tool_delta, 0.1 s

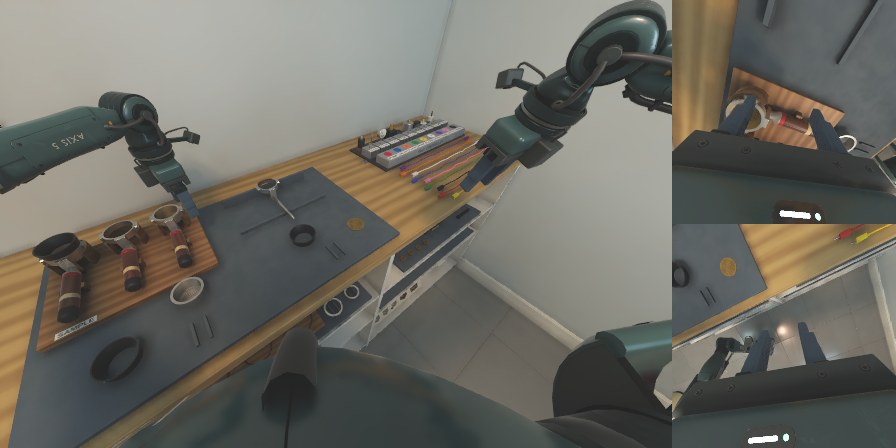R 259 229 348, -12 96 26, 90 0 43, 39. L -364 344 422, 0 100 1, 74 0 -68, 75. Base. Camera 456, 0 70 72, 100 0 0

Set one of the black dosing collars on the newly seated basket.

R500500500 L536547502500500500506 B500500500
